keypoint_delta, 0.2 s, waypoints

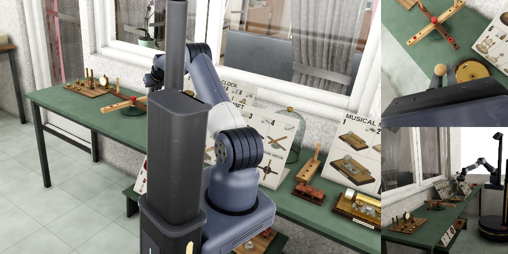R -150 563 1507, -24 81 54, 91 0 41, 13. Base. Camera 1529, 3 44 90, 100 -6 0

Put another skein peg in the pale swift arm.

R500500500511500505488500495 B482557500
